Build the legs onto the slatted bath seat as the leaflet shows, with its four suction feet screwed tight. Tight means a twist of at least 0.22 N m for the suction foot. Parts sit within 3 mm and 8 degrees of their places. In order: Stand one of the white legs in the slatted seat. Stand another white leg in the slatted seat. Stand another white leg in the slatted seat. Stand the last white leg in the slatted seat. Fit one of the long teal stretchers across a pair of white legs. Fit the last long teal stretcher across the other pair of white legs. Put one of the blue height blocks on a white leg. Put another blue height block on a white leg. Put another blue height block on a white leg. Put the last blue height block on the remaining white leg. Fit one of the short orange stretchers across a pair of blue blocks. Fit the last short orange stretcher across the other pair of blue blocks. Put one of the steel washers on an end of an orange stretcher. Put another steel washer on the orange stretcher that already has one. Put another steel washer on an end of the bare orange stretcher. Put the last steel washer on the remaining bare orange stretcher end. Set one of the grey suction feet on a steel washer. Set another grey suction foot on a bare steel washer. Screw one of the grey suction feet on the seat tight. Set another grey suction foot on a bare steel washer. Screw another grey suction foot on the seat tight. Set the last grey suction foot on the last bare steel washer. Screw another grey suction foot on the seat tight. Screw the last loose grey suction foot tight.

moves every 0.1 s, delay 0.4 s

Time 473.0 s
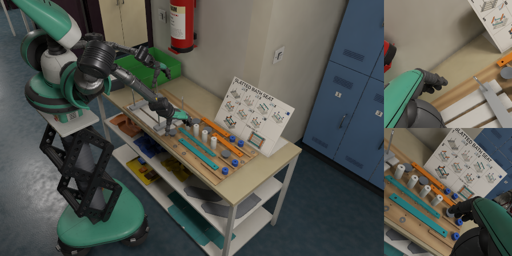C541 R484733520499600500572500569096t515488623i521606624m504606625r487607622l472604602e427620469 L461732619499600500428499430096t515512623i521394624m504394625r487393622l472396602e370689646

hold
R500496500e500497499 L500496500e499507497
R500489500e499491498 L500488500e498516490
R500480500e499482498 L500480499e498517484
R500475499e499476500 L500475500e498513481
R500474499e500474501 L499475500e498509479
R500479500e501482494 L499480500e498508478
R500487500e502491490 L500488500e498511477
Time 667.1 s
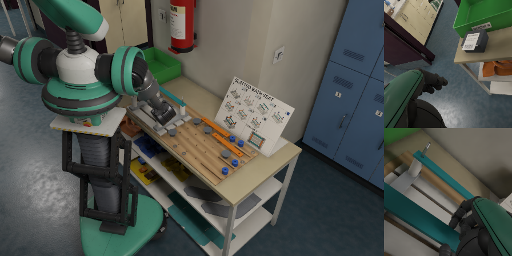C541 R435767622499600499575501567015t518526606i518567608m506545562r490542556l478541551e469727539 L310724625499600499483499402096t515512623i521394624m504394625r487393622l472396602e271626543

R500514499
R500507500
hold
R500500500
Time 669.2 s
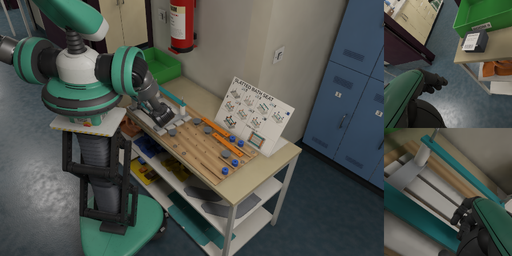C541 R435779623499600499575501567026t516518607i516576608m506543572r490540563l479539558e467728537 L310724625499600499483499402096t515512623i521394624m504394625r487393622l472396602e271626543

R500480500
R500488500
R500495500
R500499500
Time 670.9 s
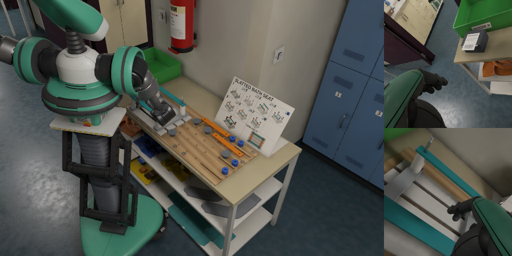C541 R435771622499600499575501567096t516489623i523604625m506600626r490540566l479539559e469727538 L310724625499600499483499402096t515512623i521394624m504394625r487393622l472396602e271626543

R501461499t500513500i500493499m500488500
R505453497499500500500t500511500i500492499m500488500e507495510
R519458493499502500500t500512500i500490500m500488500
R534471488499504500500t500513500i500489500m500488500
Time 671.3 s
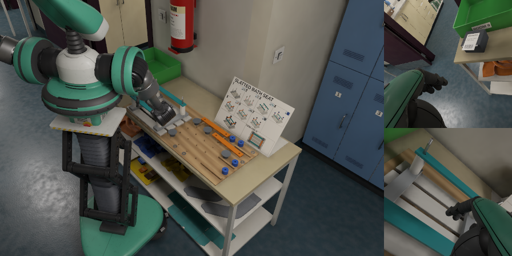C541 R435768622499600499575501567087t515494624i524597627m506597625r490540566l479539559e469727538 L310724625499600499483499402096t515512623i521394624m504394625r487393622l472396602e271626543

R545490484499506500500t500505500i500489500m500495500
R550506482500507500500t500503500i500495500m500496500
R552516483500507499500t500498500i500499500m500499500e530489467
R552518483500506499500t500504500i500499500m500497500r500500499
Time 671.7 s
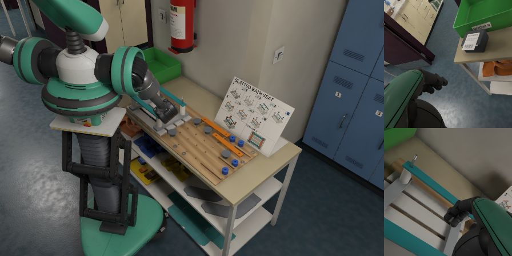C541 R442750620499600499576501565054t515512624i524583626m506580625r490540566l479539559e474725539 L310724625499600499483499402096t515512623i521394624m504394625r487393622l472396602e271626543

R551517483500506500500t500501500m500499500r500501500
R551517483500507500500t500502500i500498500m500499500r500501500
R551517483500507499500t500501500m500501500r500500501
R551518483500507499500
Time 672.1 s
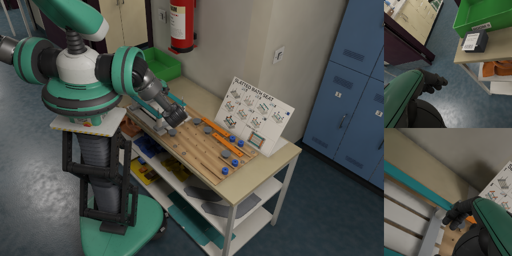C541 R462755612499600499582501558048t515514624i524578626m506577625r490540566l479539559e486720526 L311724625499600499483499402096t515512623i521394624m504394625r487393622l472396602e271626543

R551518482500507499500e519479475
R551517482501507500500
R551517483501506500500
R551517483500506499500
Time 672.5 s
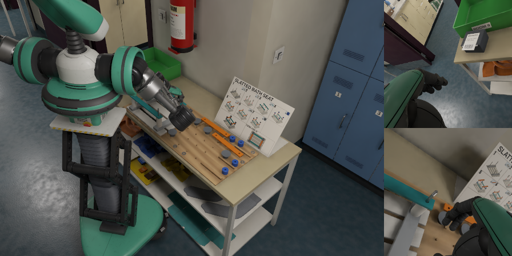C541 R480761606499600499586501551045t515516624i524576626m506576625r490540566l479539559e492716516 L310724625499600499483499402096t515512623i521394624m504394625r487393622l472396602e271626543

R551517483500507499500
R551517482500507499500
R550517482500507499500e507488491
R551517482500506499500
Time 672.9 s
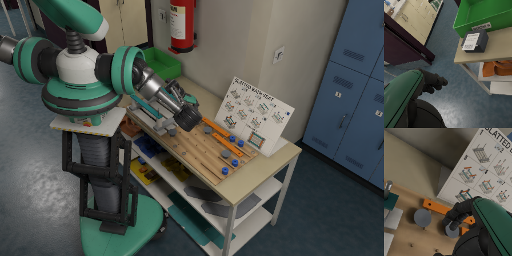C541 R504769598499600499591501542045t515517624i524576626m506577625r490540566l479539559e500706505 L310724625499600499483499402096t515512623i521394624m504394625r487393622l472396602e271626543

R551517483500506500500
R551517483500507500500
R550516483501507499500
R550517482501507499500e502499504
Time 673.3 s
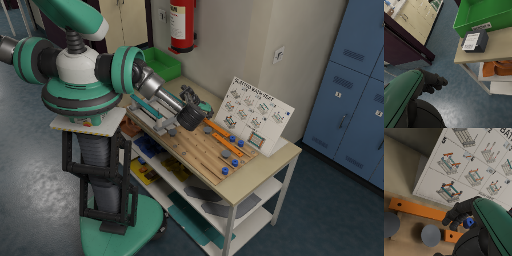C541 R524776591500600499594500533045t515517624i524576626m506577625r490540566l479539559e502701501 L310724625499600499483499401096t515512623i521394624m504394625r487393622l472396602e271626543

R550517482500506499500
R548516484500506499500
R539513487500505499500
R528510490500504499500
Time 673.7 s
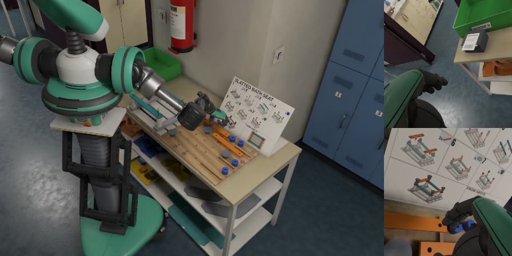C541 R545784583500600500597500524045t515517624i524576626m506577625r490540566l479539559e503701501 L310724625499600499483499402096t515512623i521394624m504394625r487393622l472396602e271626543

R515505495
hold
hold
hold
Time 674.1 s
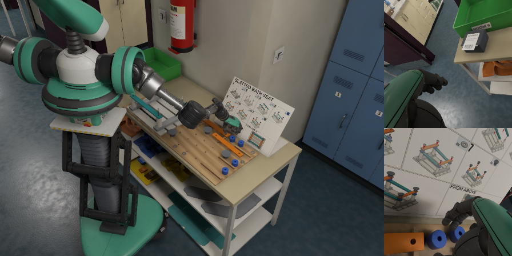C541 R560789578500600500598500517045t515517624i524576626m506577625r490540566l479539559e503702504 L311724625499600499483499402096t515512623i521394624m504394625r487393622l472396602e271626543

R498511500
R497521500500500501500
R497523500
R498518501
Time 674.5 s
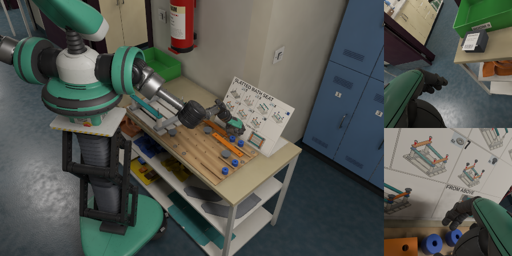C541 R563790577500600500599500516045t515517624i524576626m506577625r490540566l479539559e503703506 L310724625499600499483499402096t515512623i521394624m504394625r487393622l472396602e271626543

R499510500
hold
hold
Rt500503500i500496500m500497500
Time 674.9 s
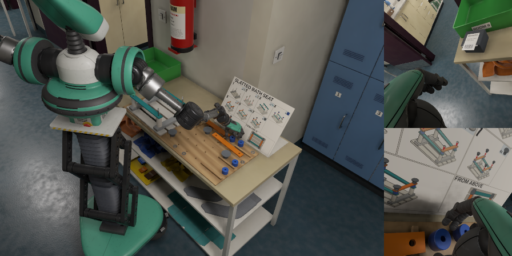C541 R562797577499600500599501516045t515517624i524576626m506577625r490540566l479539559e500706508 L311724625499600499483499402096t515512623i521394624m504394625r487393622l472396602e271626543

Rt500508500i500491500m500491500
Rt500512500i500487500m500488500
Rt500512500i500488500m500488500
Rt500507500i500496500m500494500
R500500500t500503499i499497499m500499499r500500499
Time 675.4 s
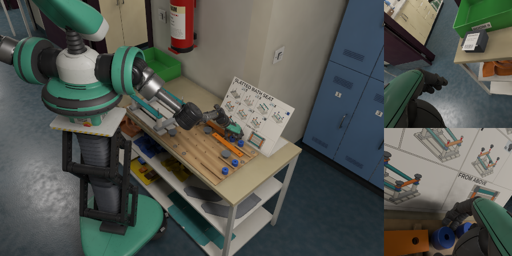C541 R562799577500600500599500516041t515518625i524574626m506575625r490540566l479539559e499708509 L310724625499600499483499402096t515512623i521394624m504394625r487393622l472396602e271626543

Rt501508498i499495498m500498498r500500498l500500499
Rt501510497i499493498m500496498r500500497l500500497
R500499500i499494498r500500497l501500497
R500492500t501511497i499492498m500495498r500500497
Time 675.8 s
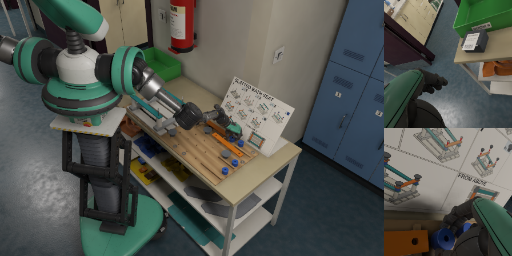C541 R562799577500600500599500516026t515524625i524566627m506566626r490540566l479539559e499708509 L310724625499600499483499402096t515512623i521394624m504394625r487393622l472396602e271626543

R501483500r500500497l501501497
R501475500
R500475500m500496499r500500497l500500498e510483489
R500483501t502511498r500500497l500500498
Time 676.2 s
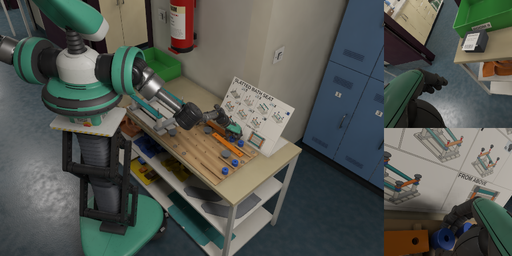C541 R562798577500600500599500516026t515525624i524566626m506565625r490540563l479539556e500707509 L311724625499600499483499402096t515512623i521394624m504394625r487393622l472396602e271626543

R500493500500500500500
hold
Rr500501498l500501499
R500498500
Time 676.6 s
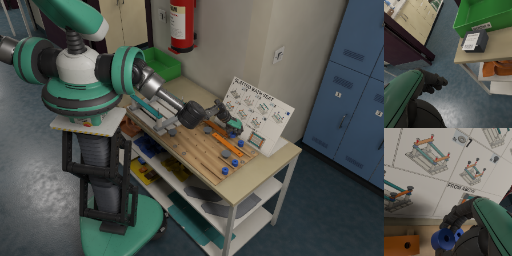C541 R562789577500600500599500516026t515525624i524565626m506565625r490540560l479539554e502703505 L310724625499600499483499402096t515512623i521394624m504394625r487393622l472396602e271626543

R500489500
R500477501r499501499l500501499
R495462505
R488454510
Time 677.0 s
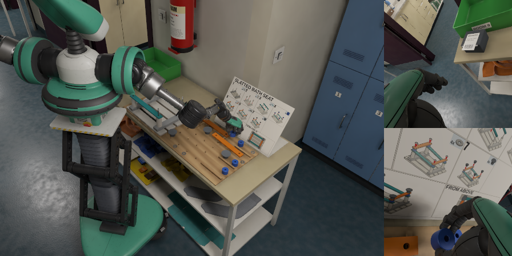C541 R562788577500600500599500516026t515525625i524565626m506565625r491541557l479540552e503701505 L311724625499600499483499402096t515512623i521394624m504394625r487393622l472396602e271626543

R477458520500496500500r500502499e510479495
R467469528500493501500e507487503
R461481534500492501500e504497510
R458488537500492501500
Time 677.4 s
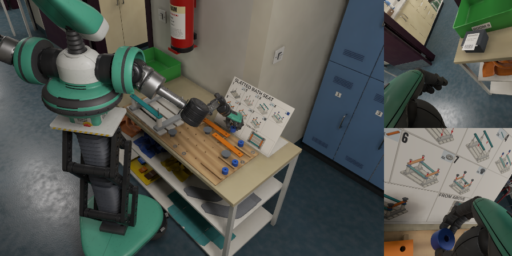C541 R561778578500600500599500516026t515525625i524565626m506565625r490542556l478541551e505697502 L311724625499600499483499402096t515512623i521394624m504394625r487393622l472396602e271626543

R457492537500492501500
R456492537500492501500
R456492537500492501500
R456493537500491501500
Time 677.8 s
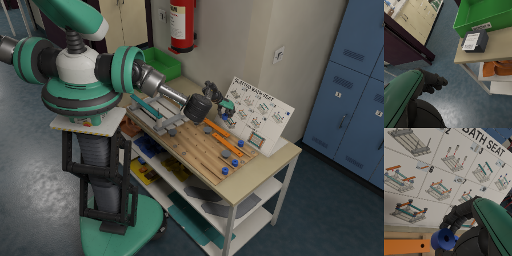C541 R545766592500600500596500526026t515525625i524565626m506565625r490543556l478541551e508692504 L310724625499600499483499402096t515512623i521394624m504394625r487393622l472396602e271626543

R456493537500491501500
R456493537501492501500
R457492537501492500500
R457492536500492500500
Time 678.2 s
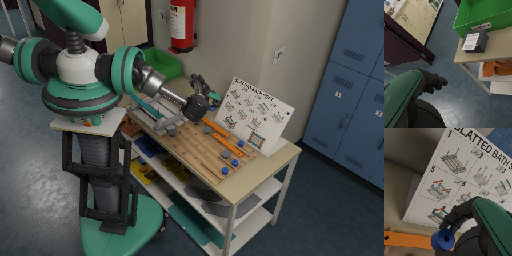C541 R528763607499600500593501537026t515525625i524565626m506565625r490543556l478541551e506700513 L311724625499600499483499402096t515512623i521394624m504394625r487393622l472396602e271626543

R456492536500492501500e485513534
R456492537501492501500
R457492537501492500500
R457493536500492500500
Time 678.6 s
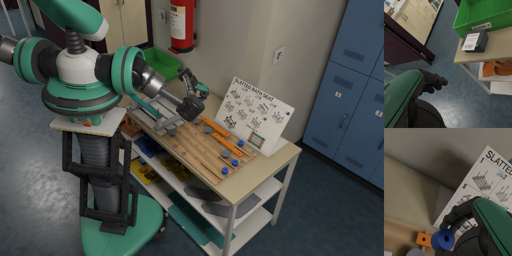C541 R510760622499600500588501548026t515525625i524565626m506565625r490543556l478541551e500708525 L311724625499600499483499402096t515512623i521394624m504394625r487393622l472396602e271626543

R456493536500492501500
R456492536501492501500
R457491537501492500500
R457492536500492500500
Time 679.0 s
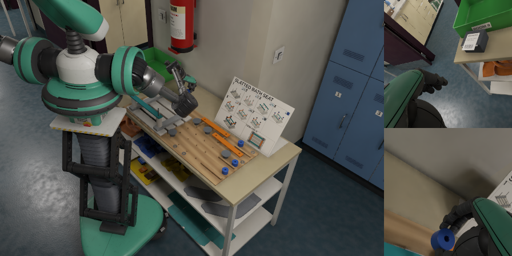C541 R493757637498600500582501557026t515525625i524565626m506565625r490543556l478541551e492712539 L311724625499600499483499401096t515512623i521394624m504394625r487393622l472396602e271626543

R457492536500492500500t503511498
R456492536501492501500e473491535
R456492536501492501500e472488534
R457493536501492500500e470486533
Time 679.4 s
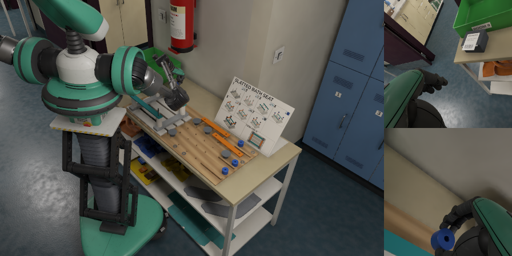C541 R475753653498600500575502566026t515525625i524565626m506565625r490543556l478541551e482713554 L310724625499600499483499401096t515512623i521394624m504394625r487393622l472396602e271626543

R458499534501492500500
R462506531501493500500
R475516521501495501500
R489522510t501511498i498492498m500499500
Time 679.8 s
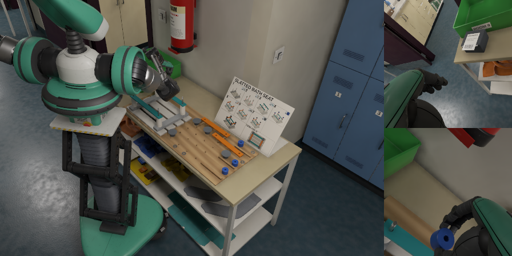C541 R457751668497600499567502574025t516525625i525566626m506564625r490543556l478541551e470709569 L310724625499600499483499401096t515512623i521394624m504394625r487393622l472396602e271626543

R498517502
hold
hold
R501500499
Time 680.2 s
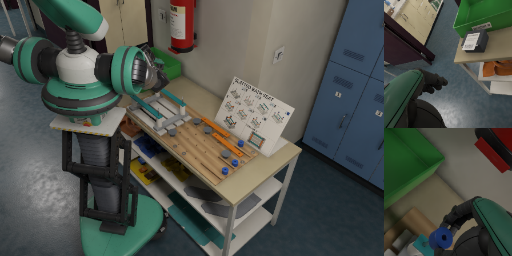C541 R446755677497600499561502579024t516525625i525566626m506563625r490543556l478541551e461705576 L310724625499600499483499402096t515512623i521394624m504394625r487393622l472396602e271626543

R501500500
R503499500500501499500
R506497499501501498500
hold
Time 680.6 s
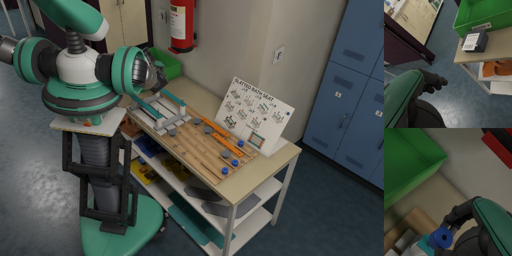C541 R446758677497600500561502579024t516525625i524566626m506563625r490543556l478541551e459706576 L311724625499600499483499402096t515512623i521394624m504394625r487393622l472396602e271626543

Rt500511498m500499500
hold
hold
R500502500501500501500
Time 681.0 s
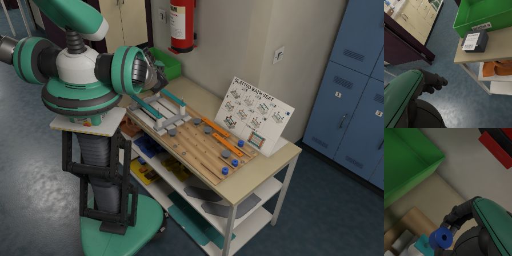C541 R448757677498600501562500578024t516525625i524566626m506563625r490543556l478541551e460706576 L310724625499600499483499402096t515512623i521394624m504394625r487393622l472396602e271626543

R500506500
R500509500
R499510500
R500514499
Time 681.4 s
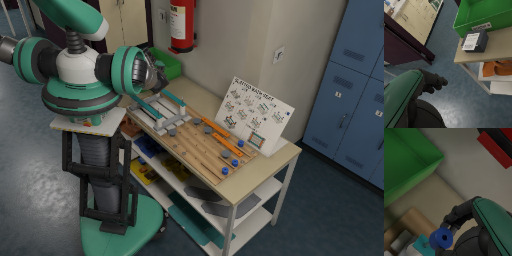C541 R448757677498600502562500578024t515525625i524566626m506564625r490543556l478541551e460706575 L310724625499600499483499402096t515512623i521394624m504394625r487393622l472396602e271626543

R500518499
R500520500
R500519500
R500515500
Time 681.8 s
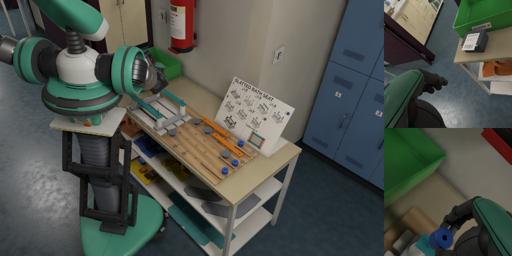C541 R448761677497600502562500578024t515525625i524566626m506564625r490543556l478541551e459706575 L311724625499600499483499402096t515512623i521394624m504394625r487393622l472396602e271626543

R500511500
R500506500
hold
hold
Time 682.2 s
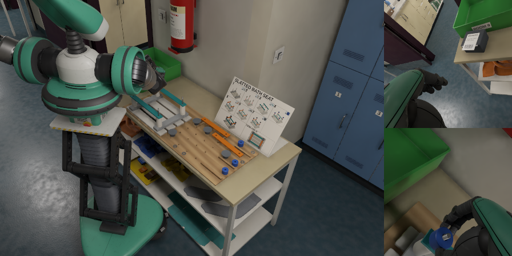C541 R448769677497600502562500578024t515525625i524566626m506564625r490543556l478541551e457707575 L310724625499600499483499402096t515512623i521394624m504394625r487393622l472396602e271626543

hold
Rt501505499i499496499m500499500
Rt500501500i500499500m500499500
Rt500499500i500501500m500501500
Rt500498500i500502500m500502500
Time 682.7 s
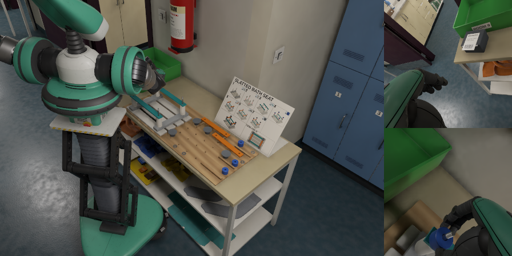C541 R448771677497600502562500578025t515525625i524566626m506564626r490543556l478541551e456707575 L310724625499600499483499402096t515512623i521394624m504394625r487393622l472396602e271626543

Rt500498500i500502500m500503500
Rt500497500i500503500m500503500
R500499500t500493500i500508500m500509500r500498504l500500502
Rt500495499i500507499m500509499l500499503
Rr500498507l501498506
Rt501500500m500503500
Ri499500500l500500503
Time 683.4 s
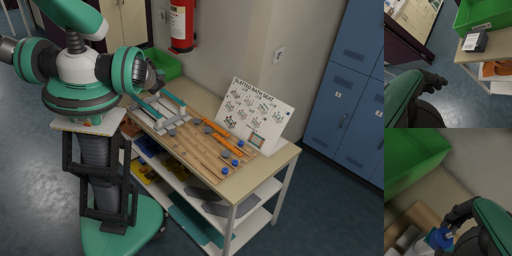C541 R448771677497600502562500578035t514520625i524571626m506569626r490543556l478541551e456707575 L310724625499600499483499402096t515512623i521394624m504394625r487393622l472396602e271626543

Ri500499500r500500502l500500502
Rr500500502l500500502
Rr500500502
R500493500
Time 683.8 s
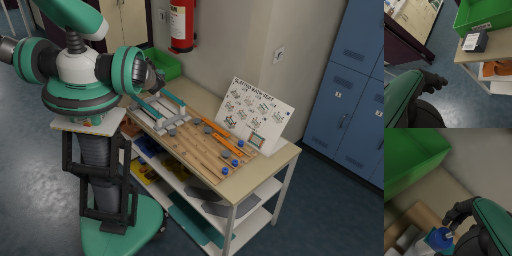C541 R448771677497600502562500578043t515518625i524576625m506576625r490541564l478540557e456707575 L310724625499600499483499402096t515512623i521394624m504394625r487393622l472396602e271626543

R500482500
R500468500
R501455500
R506448496t500499500i500501500m500501500e520495499
R514450488500502500500e526496495
R526465478499506500500
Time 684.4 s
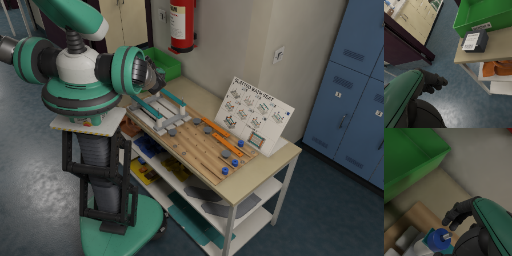C541 R448768677497600502562500578043t515518625i524575625m506576625r490541565l478540559e457707575 L310724625499600499483499402096t515512623i521394624m504394625r487393622l472396602e271626543

R536485470499510500500
R543502464499512500500
R544511462499512500500
R545513463499511500500
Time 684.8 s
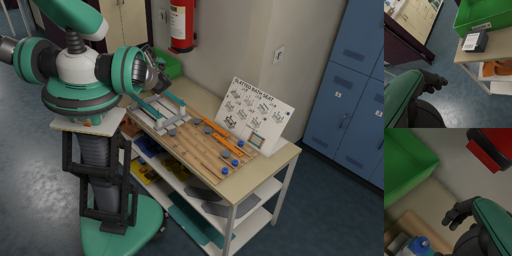C541 R451747674498600503564499577044t515517625i524576625m506577625r490541566l478540559e468706572 L310724625499600499483499402096t515512623i521394624m504394625r487393622l472396602e271626543

R544514463499511500500
R544514463499511500500
R543514463499511500500e524502467
R544514463499511500500e524499468
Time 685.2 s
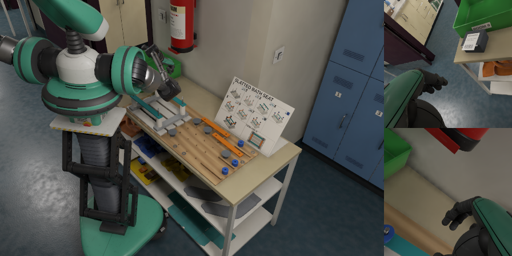C541 R468747660498600503575499566044t515517625i524576625m506577625r490541566l478540559e479712559 L311724625499600499483499402096t515512623i521394624m504394625r487393622l472396602e271626543

R544513463499511500500
R543513464499511500500
R543513464499512500500
R543513463499512499500
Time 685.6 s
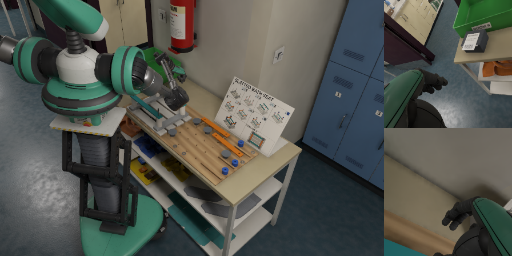C541 R483752646498600503583500555044t515517625i524576625m506577625r490541566l478540559e486713549 L310724625499600499483499402096t515512623i521394624m504394625r487393622l472396602e271626543

R543513463499511499500
R544513463499511500500
R544513464499511500500e515487473
R543513464500511500500
